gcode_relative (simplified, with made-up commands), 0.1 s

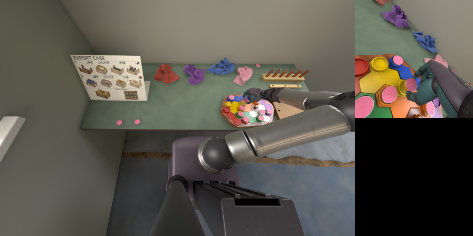R 469 -336 79, 0 1 -100, 96 29 0, 20, tips 15 22 124, 15 70 125, 6 45 66, -10 42 59, -21 41 53. Base. Camera 1 151 798, 41 0 -91, 0 -100 0

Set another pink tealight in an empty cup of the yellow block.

G91 G1 X0.0 Y1.0 Z0.0 A0.0 B0.0 C0.0 S4.9
